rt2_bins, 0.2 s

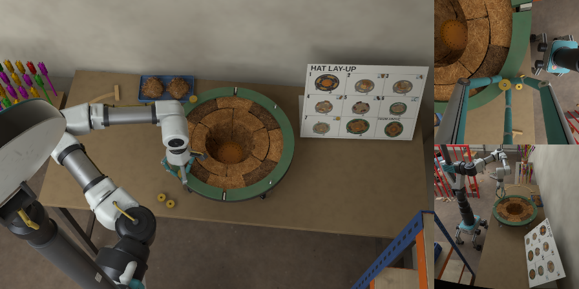R 41 -511 139, 0 0 -100, 45 89 0, 24, tips 0 -19 199, 9 10 198, -16 15 200. Base. Camera -336 156 1748, 17 -44 -88, -95 -31 -2

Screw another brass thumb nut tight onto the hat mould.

0 128 128 128 128 128 128 219 128 126 128 131 127 129 126 129 128 128 128 128
